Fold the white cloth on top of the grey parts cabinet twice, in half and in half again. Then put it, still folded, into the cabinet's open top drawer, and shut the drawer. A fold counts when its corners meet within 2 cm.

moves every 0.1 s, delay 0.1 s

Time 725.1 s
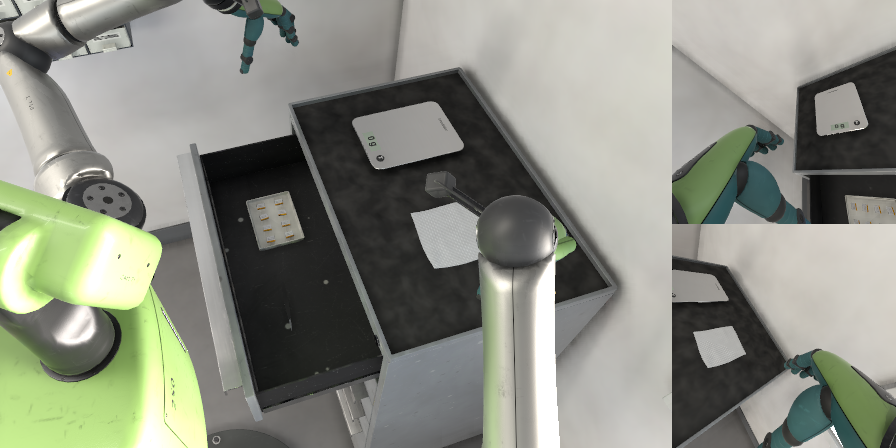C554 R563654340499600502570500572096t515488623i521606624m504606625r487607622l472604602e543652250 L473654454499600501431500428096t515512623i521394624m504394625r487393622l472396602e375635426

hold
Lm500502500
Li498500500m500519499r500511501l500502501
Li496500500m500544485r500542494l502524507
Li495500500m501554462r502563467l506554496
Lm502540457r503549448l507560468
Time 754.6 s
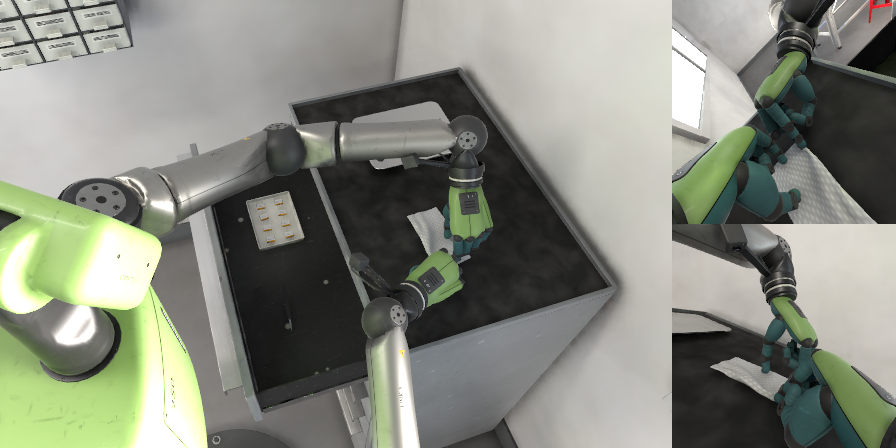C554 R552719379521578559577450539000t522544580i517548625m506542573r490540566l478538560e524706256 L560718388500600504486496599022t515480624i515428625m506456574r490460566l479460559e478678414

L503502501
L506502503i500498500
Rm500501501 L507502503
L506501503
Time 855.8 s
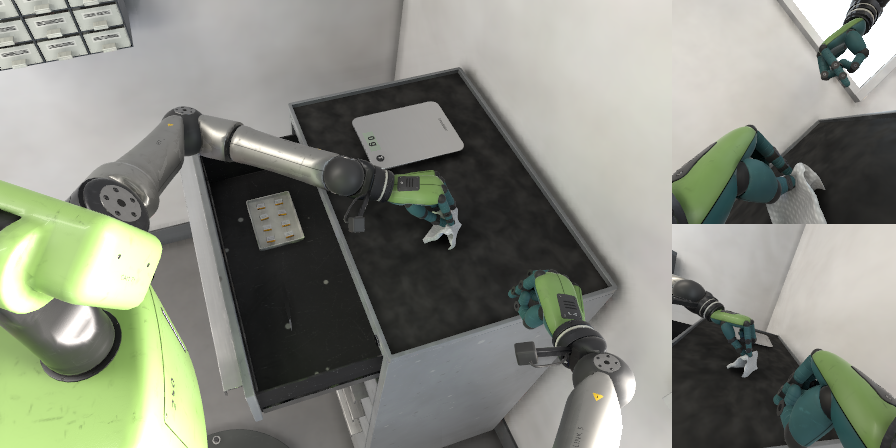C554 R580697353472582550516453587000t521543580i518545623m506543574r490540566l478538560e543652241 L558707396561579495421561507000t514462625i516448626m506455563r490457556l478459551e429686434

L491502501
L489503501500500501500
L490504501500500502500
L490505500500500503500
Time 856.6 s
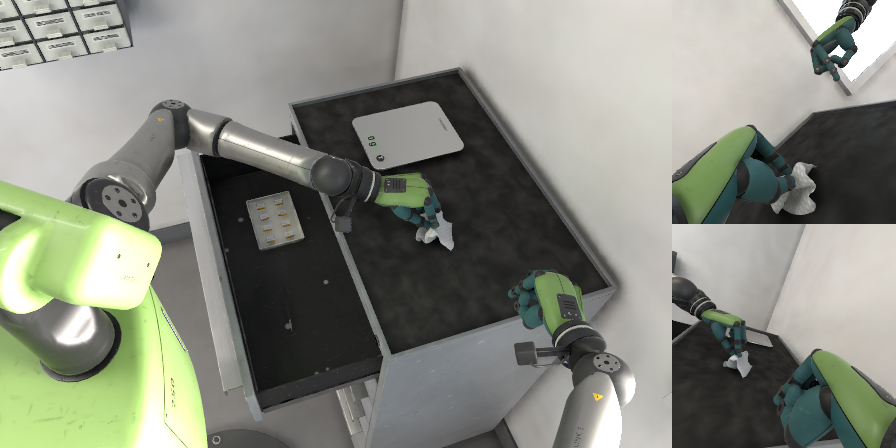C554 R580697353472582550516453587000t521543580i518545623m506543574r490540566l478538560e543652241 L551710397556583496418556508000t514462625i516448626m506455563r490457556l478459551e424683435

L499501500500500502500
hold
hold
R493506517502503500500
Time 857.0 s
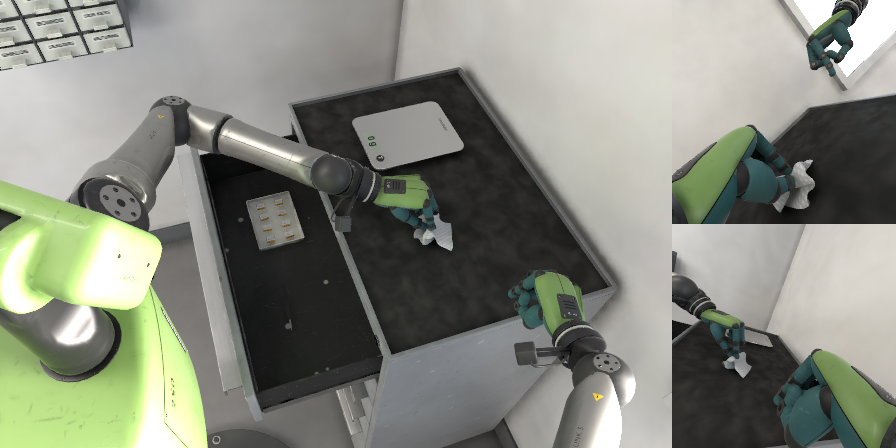C554 R580697353472582550516453587000t521543580i518545623m506543574r490540566l478538560e543652241 L550712397553585496415553508000t514462625i516448626m506455563r490457556l478459551e425682436

R486512534503506501500 L500500500
R482515543504508501500
R482514546504509501500
R481514550504509501500
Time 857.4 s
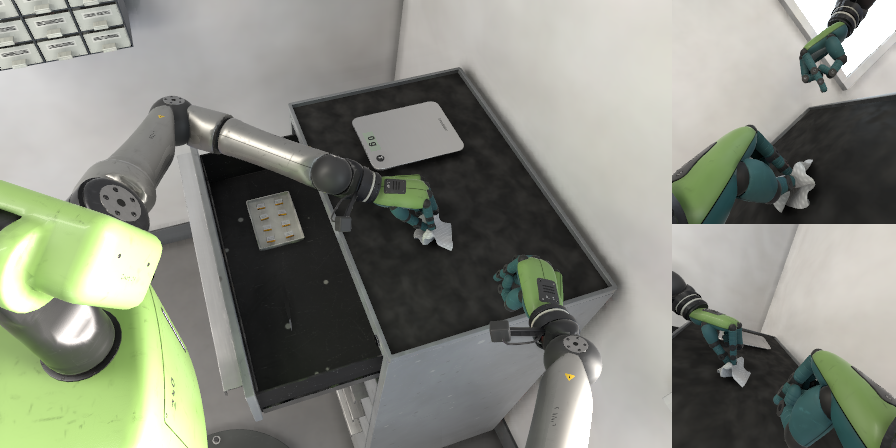C554 R575702365475580555523450584000t521543580i518545623m506543574r490540566l478538560e543656247 L550712397553585496415553508000t514462625i516448626m506455563r490457556l478459551e425682436

R481514551505509500500
R481516548504509500500
R482518543504507501500
R485521533502504500500
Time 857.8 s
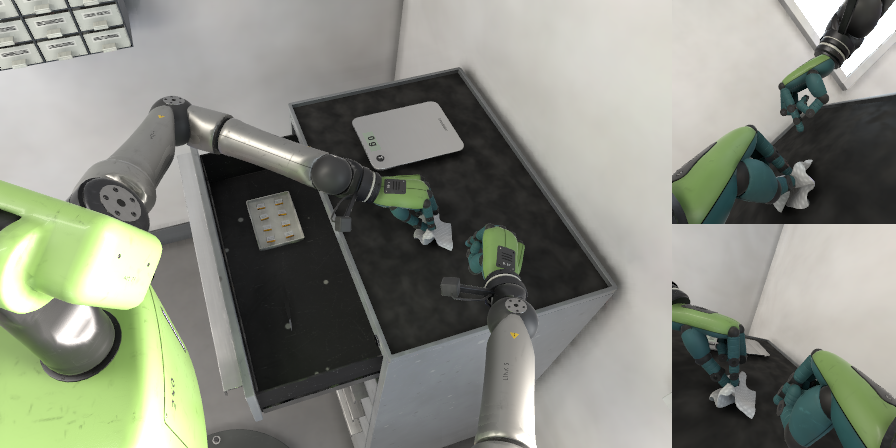C554 R567708386482576562534446577000t521543580i518545623m506543574r490540566l478538560e541664261 L550712397553585496415553508000t514462625i516448626m506455563r490457556l478459551e425682436

R490523522501502500500
R495520511
R498517504
R502509500 L502500499
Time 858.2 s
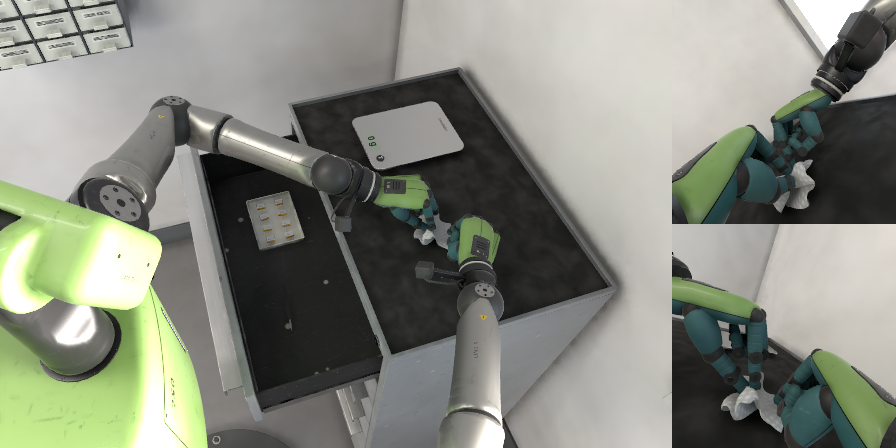C554 R562717397484575564537444574000t521543580i518545623m506543574r490540566l478538560e537674270 L550712397553585496415553508000t514462625i516448626m506455563r490457556l478459551e425682436

R505503499 L505501499500500502500
R510502498 L511503499500500505500
R514501498 L515504500501500508500
R516501498i500503501 L517504500501500510500
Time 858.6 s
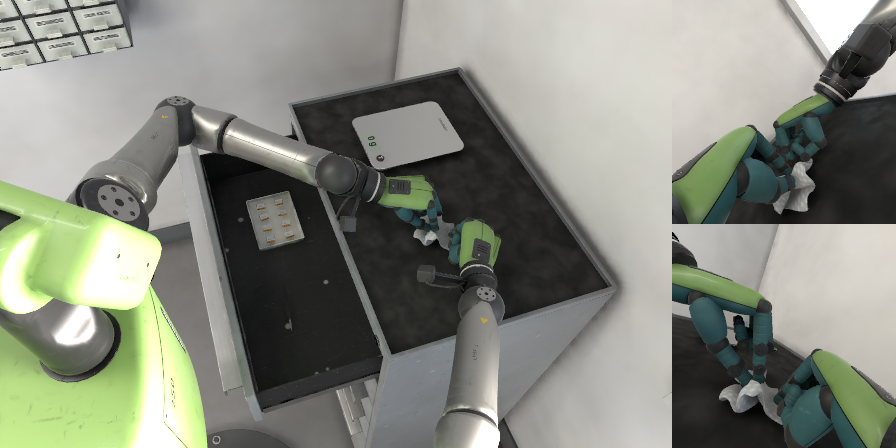C554 R564719397484575564537444574000t521543580i518545623m506543574r490540566l478538560e536676271 L552712397550587496414550508000t514462625i516448626m506455563r490457556l478459551e428682436

R516501498 L518504500501500511500
R514501498i499503501 L517504499501500511500
R513501498i499503501 L515505498502500511500
R511501499i499504501 L512505498501500511500
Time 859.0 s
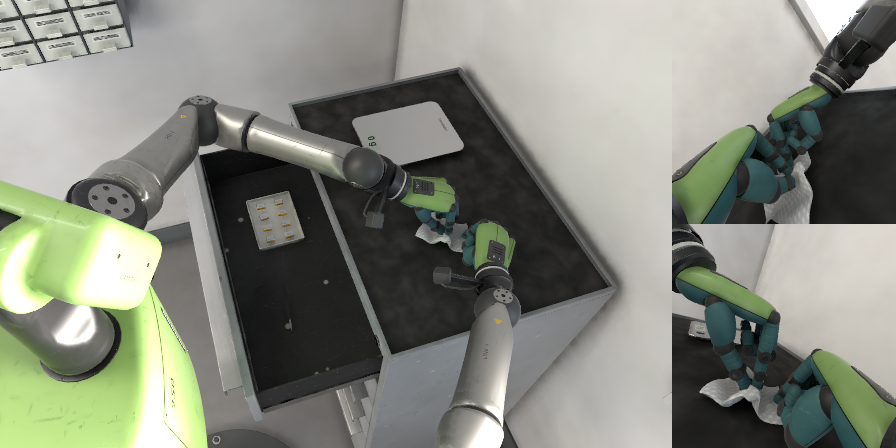C554 R571719396484575564537444574000t521544580i518546624m506543574r490540566l478538560e536676274 L559715397535594498407535509000t514462625i517448626m506455563r490457556l478459551e440680434

R508501499 L509504498501500509500
L505502499501500505500
Ri499504501
hold
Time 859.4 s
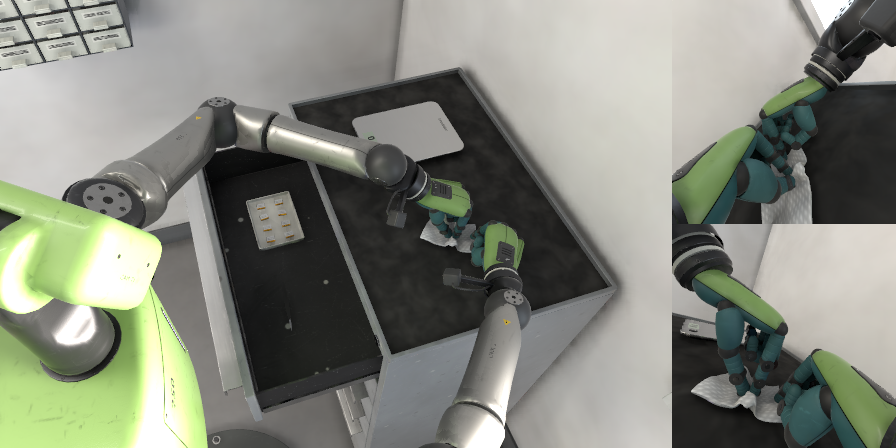C554 R574719396484575564537444574000t521544580i517548624m506543574r490540566l478538560e535676275 L563717396523597499403523509000t514462625i517448626m506455563r490457556l478459551e448679432

hold
R501501500i499504501 L500499500t502488496i502510496m500500501r499500501l500500501
L499497500t501500498i500498499m500501505r499501502l501501503
Ri499503501 L498494501t501513499i499484500m500499507r500502505l501502507
L496490501t500518500i498480500m500501509r500502508l500501504
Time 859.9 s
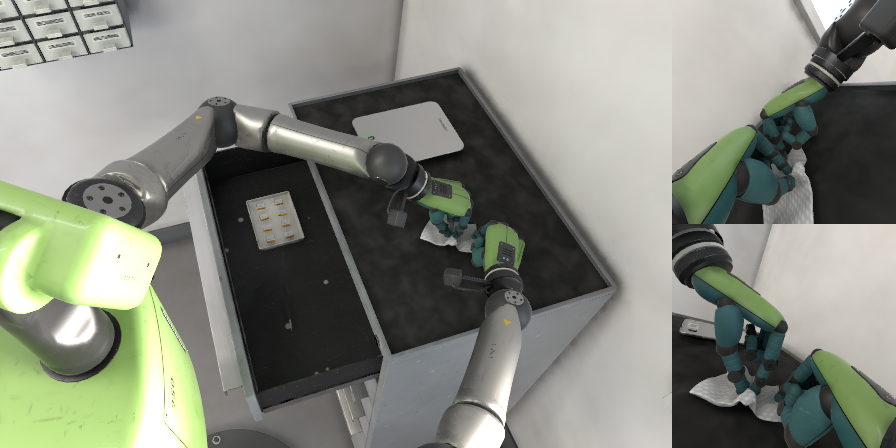C554 R574719395484575564537444574000t521544580i517549625m506543574r490540566l478538560e535676275 L563716396523597499403523509000t515462624i517446625m506456566r490458558l479459553e448679432

L493487501t500516500i498482500l500501502
Ri500500499 L491486501t500508500m500501504r500501505l500500502
Ri500499499 L489488501t500502500i500498500r500500502e492490505
Ri500498499 L489492501m500500501r500500501
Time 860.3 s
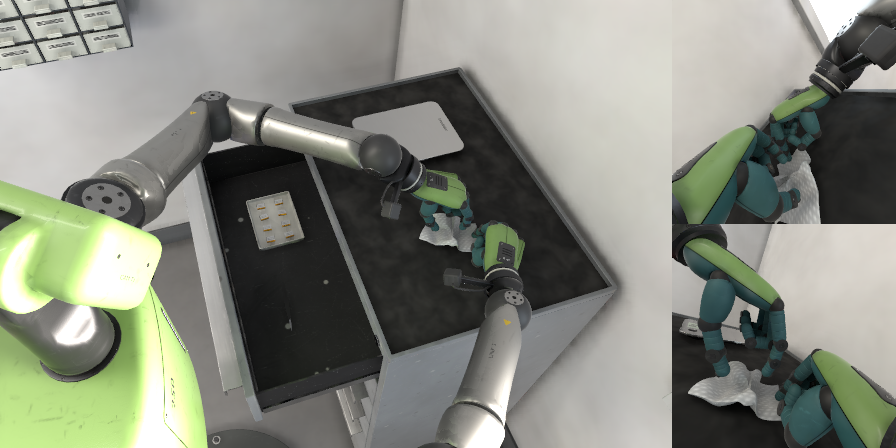C554 R574719395484575564537444574000t521544580i517551625m506543574r490540566l478538560e535676275 L559710396523597499403523509023t515480624i515427625m506456574r490460566l478461557e446677434

L493496501l500500501
Ri501496499
hold
Ri501495499 Ll501500501
Ri500495498
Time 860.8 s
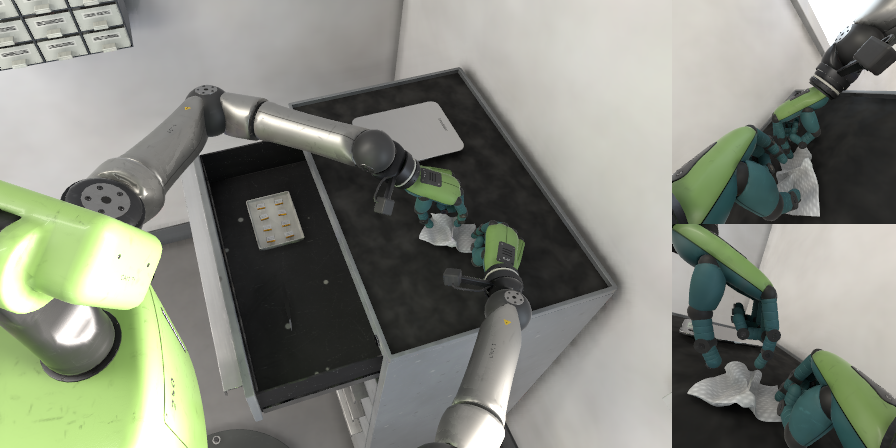C554 R574719396484575564537444574000t521544580i517549625m506543574r490540566l478538560e535676275 L557709397523597499403523509023t515480624i515427626m506456574r490460566l478460559e443674435

Ri500497499
hold
Ri500498499
Ri500499500 L500500501500500499500
L501502505499500493500
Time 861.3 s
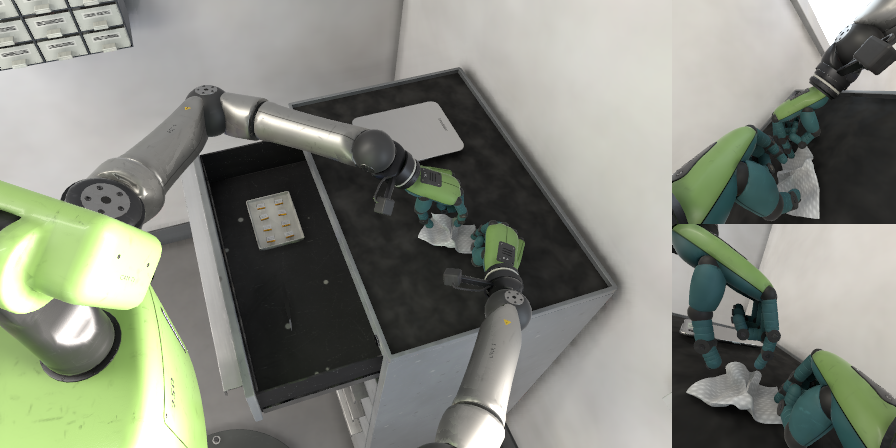C554 R574719396484575564537444574000t521544580i517547624m506543574r490540566l478538560e535676275 L557709397523597499403523509023t515480624i515427626m506456574r490460566l479460559e443674435

L502504510498500487500
L502508512498500485500
L502511512499500485500
L501513509499500490500
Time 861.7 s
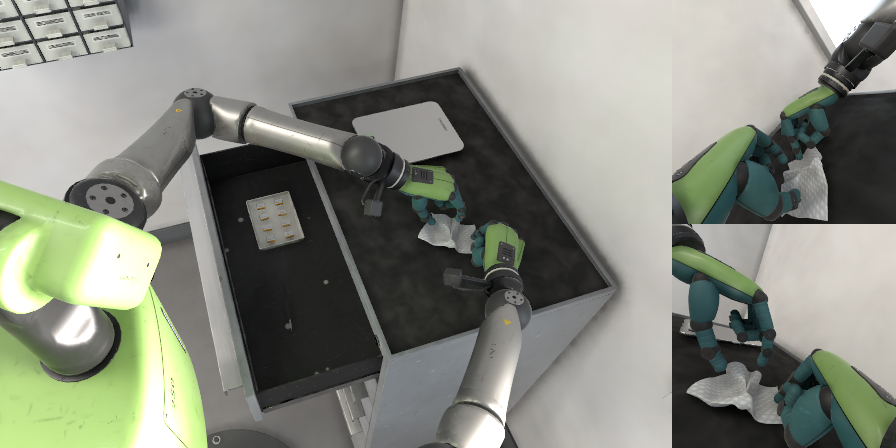C554 R574719395484575564537444574000t521544580i517547624m506543574r490540566l478538560e535676275 L558711401540591497409540509023t515479624i515427626m506456574r490460566l479460559e437677436

Ri500500499 L501512505499500495500
Ri500501500 L501509502
L500507500
Ri500497499 L497503500
